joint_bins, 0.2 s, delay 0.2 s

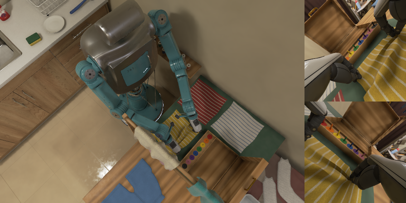R joints 36 0 -27 62 -4 -56 29, 594 -113 817, 2 0 -100, 100 -1 2, 0, tips 11 47 121, 21 51 124, 5 57 125. L joints 40 2 -39 59 4 -54 32, 588 67 818, 2 0 -100, -99 12 -2, 0, tips 12 -53 121, 21 -46 124, 2 -50 125. Torso joints 380. Base. Camera 697 -296 2226, -30 19 -94, 66 75 -6

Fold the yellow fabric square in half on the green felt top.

128 128 128 128 128 128 128 0 128 128 128 128 128 128 128 128 128 128 128 128 128 128 128 128 1 124 154 142 131 110 138 127 119 133 128 128 128 128
